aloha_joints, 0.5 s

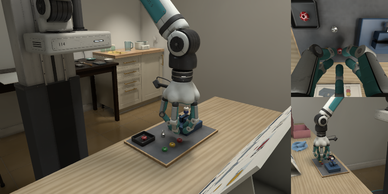R joints -1 58 81 0 42 -28, 675 14 63, -1 0 -100, 87 50 -1, 27, tips 0 -22 147, 21 -7 147, 12 17 147, -13 18 146, -21 -7 147. Torso joints 791. Camera 976 -510 368, -60 73 -33, 77 64 -2
[-0.022, 1.007, 1.414, -0.002, 0.727, -0.496, 0.17, 0.000, -0.022, 0.147, 0.021, -0.007, 0.147, 0.012, 0.017, 0.147, -0.013, 0.018, 0.146, -0.021, -0.007, 0.147, 0.791]

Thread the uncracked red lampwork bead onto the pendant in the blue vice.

[-0.022, 1.038, 1.399, 0.001, 0.705, -0.498, 0.17, 0.000, -0.022, 0.147, 0.021, -0.006, 0.147, 0.012, 0.018, 0.147, -0.013, 0.018, 0.146, -0.021, -0.007, 0.147, 0.791]
